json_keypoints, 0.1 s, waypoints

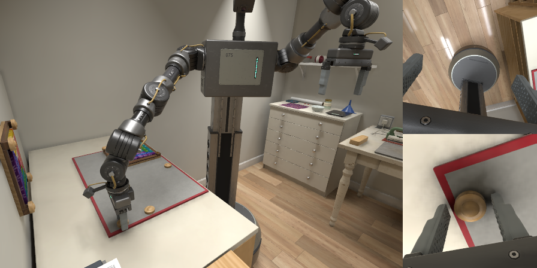R 592 -511 26, 0 0 -100, -90 -44 0, 52. L 588 182 469, 0 0 -100, 0 -100 0, 110. Base. Camera 1197 -325 562, -93 12 -35, 12 99 3
{"right": {"points": [592.1, -510.9, 145.6, 624.6, -495.0, 25.7, 560.1, -526.8, 25.5]}, "left": {"points": [588.5, 182.1, 588.9, 588.4, 117.2, 468.9, 588.5, 247.2, 469.0]}, "base": [0.0, 0.0, 0.000]}

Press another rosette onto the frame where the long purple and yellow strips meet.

{"right": {"points": [592.2, -511.3, 146.4, 607.8, -503.1, 26.4, 576.8, -518.5, 26.3]}, "left": {"points": [588.0, 183.0, 589.4, 587.9, 118.0, 469.4, 588.0, 248.0, 469.4]}, "base": [0.6, 0.0, 0.000]}
